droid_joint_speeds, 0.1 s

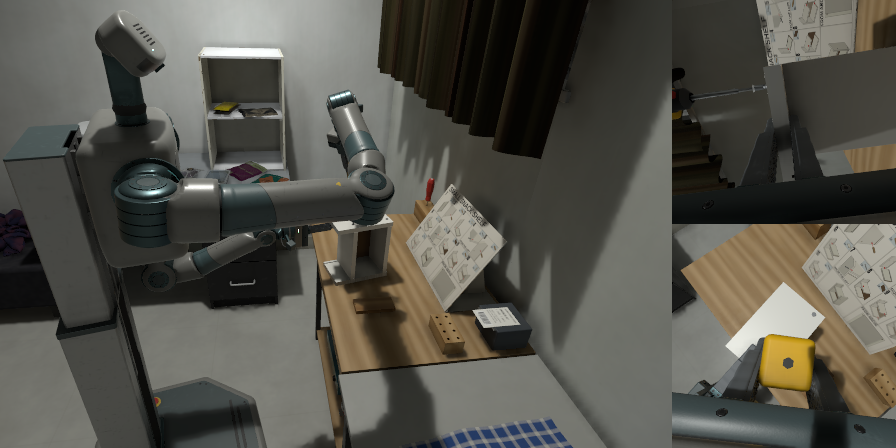R joints 85 5 -69 91 -113 96 -133, 647 122 393, 33 21 -92, 55 -84 1, 42. L joints -10 -6 -7 122 -17 -23 98, 612 168 216, 100 1 0, 0 0 -100, 16. Torso joints 758. Base. Camera 133 -974 909, 33 80 -50, 93 -36 4

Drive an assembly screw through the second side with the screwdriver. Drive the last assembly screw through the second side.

[-0.01, 0.02, -0.01, 0.00, -0.01, -0.02, -0.01, 0.75, 0.00, 0.00, 0.00, 0.00, 0.00, 0.00, 0.00, 1.00, 0.000, 0.000, 0.000, 0.00]
